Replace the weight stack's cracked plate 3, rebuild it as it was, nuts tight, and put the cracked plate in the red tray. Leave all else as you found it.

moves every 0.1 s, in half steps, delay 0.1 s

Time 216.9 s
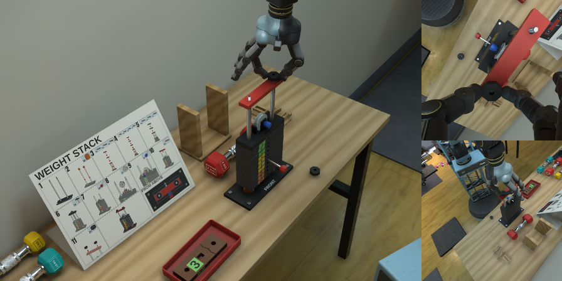C541 R534703550496600501406496534027t500474675i530599675m500524677r470599675e605592465

R500498500500586500500
R500498500499586502500i500500499r500500499
R500498500499586502500
R500498500500586500500
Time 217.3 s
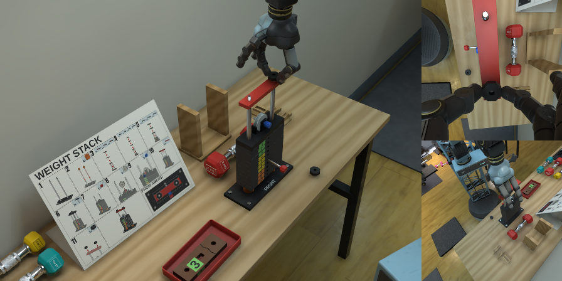C541 R534703550497600503446496584027t500474675i530597675m500524677r470598675e602592462

R498498499498586499500i500497501r500497501
R500498500498586499500
R500498500500584500500e475502483
R500498500500584500500
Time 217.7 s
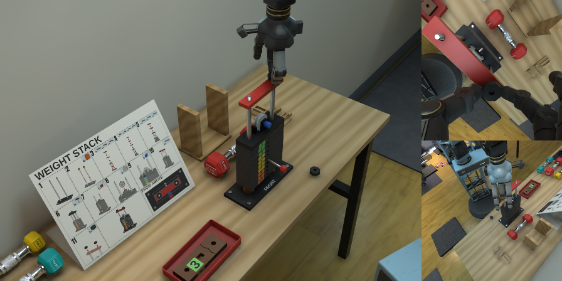C541 R534703550500600504499496600027t500474675i530595676m500524677r470596676e598592460

R500498500500586500500
R500498500500586500500
R500498500499586502500
R499498502499586502500
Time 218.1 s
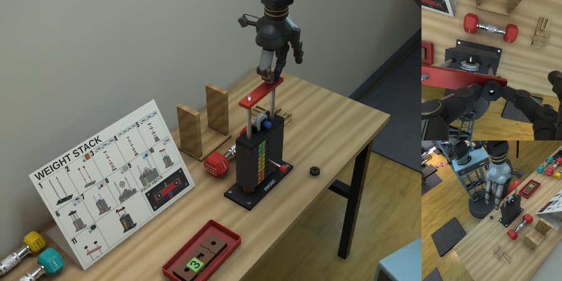C541 R533703550502600503566496575027t500474675i530595676m500524677r470595676e592593457

R499498502500586500500
R500498500500588500500
R500498500498588499500
R501498503497588501500
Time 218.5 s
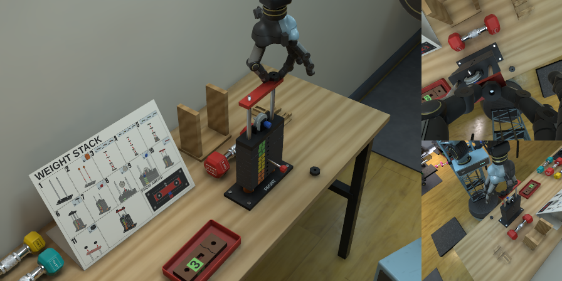C541 R533703550504600501598496519027t500474675i530595676m500524677r470595676e587595455

R501500503499590502500
R502498501500590500500
R502498501500592500500
R502500501500584500500
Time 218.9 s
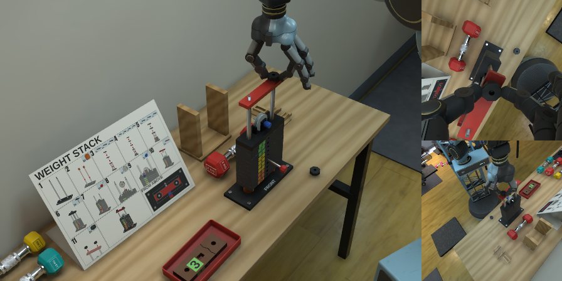C541 R533703550504600499588496453027t500474675i530595676m500524677r470595676e582597453

R502500501500550500500
R502498501500516500500
hold
hold
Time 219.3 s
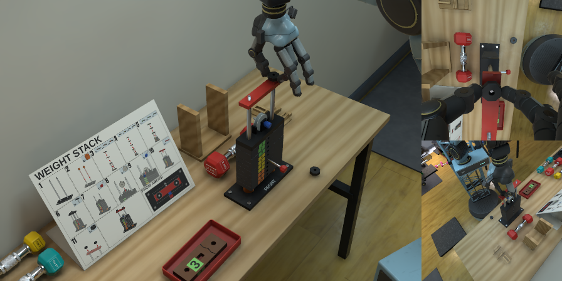C541 R533703550504600498576496435027t500474675i530595676m500524677r470595676e580598453

Rt500520493m500469487
Rt500506498m500490497
Rt500499500m500500501
Rm500501500
hold
Rt500500499m500500499
Rt500497499m500502499
Rt500496500m500504500
R500500500t500496500m500504500
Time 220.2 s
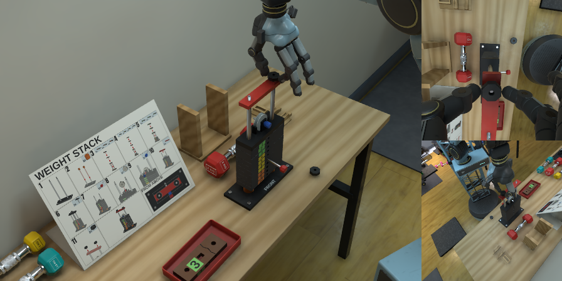C541 R534702550503600498576496435035t500469675i530595676m500528677r470595676e580598452

Rt500498500i500510495r500510495
R500500500500492500500t500499501i500519489r500519489
R500500500500458500500t500499501i500520488m500501501r500520488
R500500500500426500500i500519487r500519487
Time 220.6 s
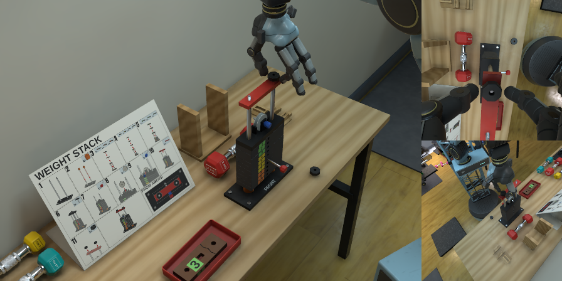C541 R533702550504600498580496440040t500467675i530607670m500530677r470607670e580598453

R501500498500410500500i500513490r500513491
R501500498500408500500r500508494
R501498498502410501500i500505496r500504496
R500498500502412501500r500502498
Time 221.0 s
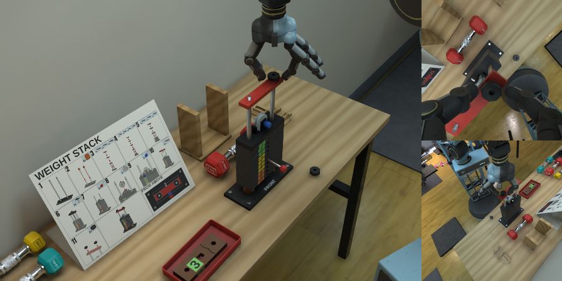C541 R533703550504600501599496510041t500467676i530623658m500531678r470623659e587595455

R500498500500412500500
R500500500500414500500
R500500500502414501500
R503500499502412501500
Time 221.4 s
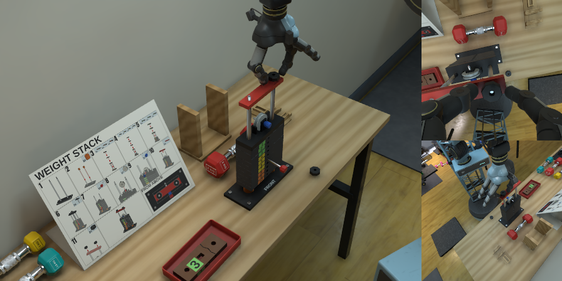C541 R533702550503600503578496563041t500467676i530625657m500531678r470625657e590594457

R501500498500412500500
R500500500500414500500
R500500500500416500500
R503498499502416501500
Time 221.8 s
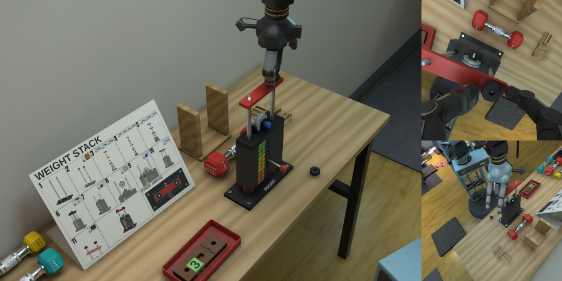C541 R533703550500600503515497599041t500467676i530625657m500531678r470625657e597593459

R502500501502416501500
R502500501501418498500
R502500501501418498500
R500500500500416500500
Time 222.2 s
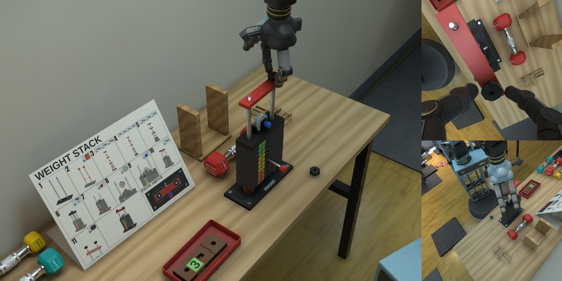C541 R533703550498600504461496592041t500467676i530625657m500531678r470625657e600592461

R503498499500418500500t500501500m500498500
R502500501500446500500t500505500m500495500
R500500500500480500500t500508500m500494500
Rt500505500m500494500
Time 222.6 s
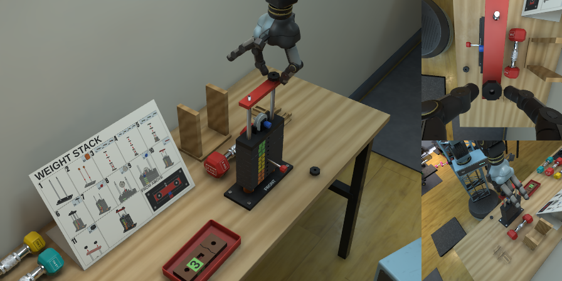C541 R534702550497600502423496563037t500469676i530625657m500528678r470625657e603592464

Rt500505500m500494500
Rt500503499m500494498r500499501
Rt500515495i500495504m500477491r500495505
Rt500525489i500493506m500462481r500493506
R500500500500502500500t500530487i500493506m500456477r500493506
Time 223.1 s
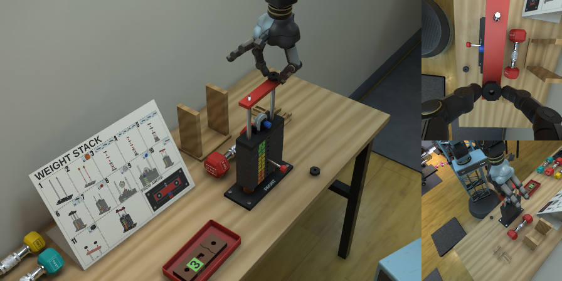C541 R533703550497600502423496563028t500473676i530621660m500524678r470621660e603592464

R500498500500528500500i500492506r500492506
R500498500499562502500i500492506m500456477r500492506
R500498500499580502500i500492506r500492506
R500498500500584500500i500492505r500492505e476502482
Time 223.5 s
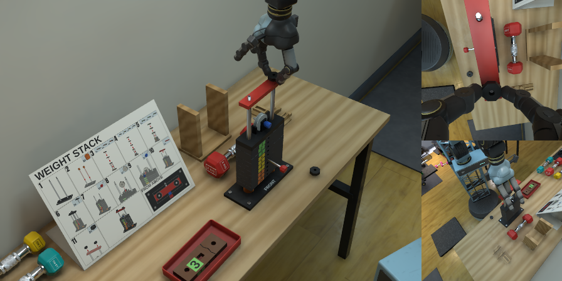C541 R533703550497600503452496588027t500474675i530612667m500524678r470612667e601592462

R500498500500584500500i500492505r500492505
R500498500500584500500t500529487i500492505r500493504
R500498500500582500500i500492505r500493504
R500498500500584500500
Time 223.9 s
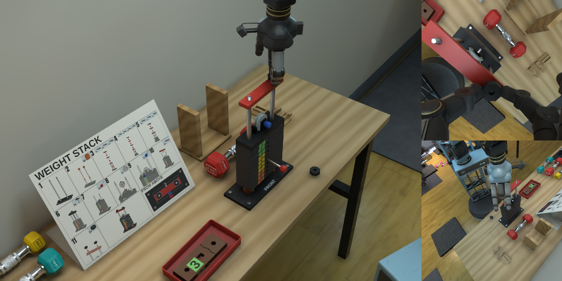C541 R534703550499600504505496600027t500474675i530604672m500524678r470604672e597592459

R500498500500586500500r500495503
R500498500500586500500
R500498500499586502500
R500498500499588502500
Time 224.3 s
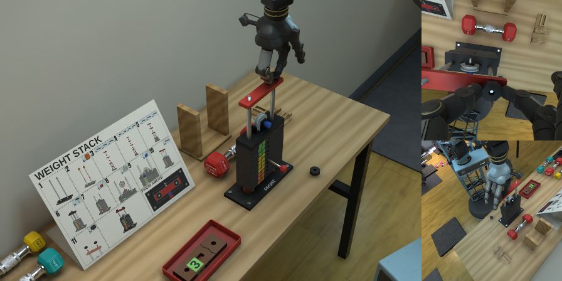C541 R533703550502600503570496571027t500474675i530599675m500524678r470599675e592594457

R500498500498568499500
R500498500498532499500
R500498500500508500500
hold
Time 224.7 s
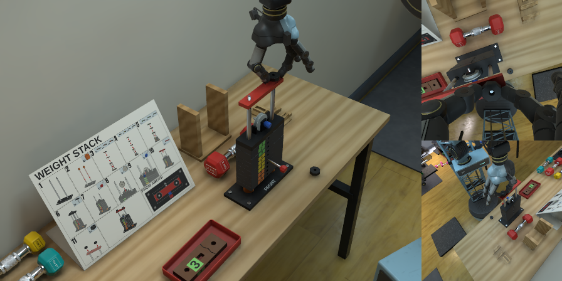C541 R533703550503600502589496546027t500474675i530599675m500524678r470599675e589595456

hold
R502498501500536500500
R502498501499570502500
R500498500499584502500
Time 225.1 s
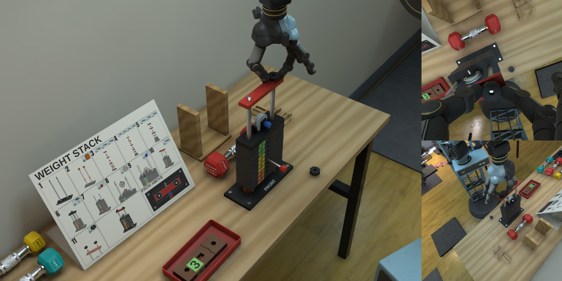C541 R533703550504600502595496530027t500474675i530599675m500524678r470599675e589595456

R500498500500578500500
R500498500500550500500
hold
hold
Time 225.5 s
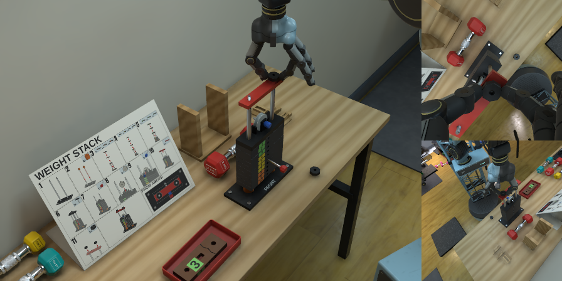C541 R533703550504600500599496486026t500474675i530599675m500524677r470599675e585596454

R502498501500502500500
R502498501500508500500
R502498501500540500500
R502498501499566502500
